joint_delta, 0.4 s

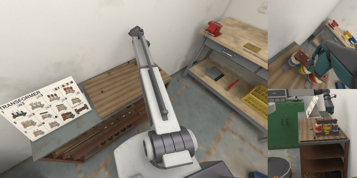R joints 9 93 248 -30 -75 63, 820 -203 195, -1 5 -100, 37 -93 -5, 0, tips 18 35 104, 19 59 104, 7 32 70, -8 29 64, -17 31 57. Torso joints 689. Base. Camera 22 148 837, 54 -18 -82, -32 -95 0

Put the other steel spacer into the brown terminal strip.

R500493511480470565500t500507495i501492496m500500500r500500499l501500501 B500500500
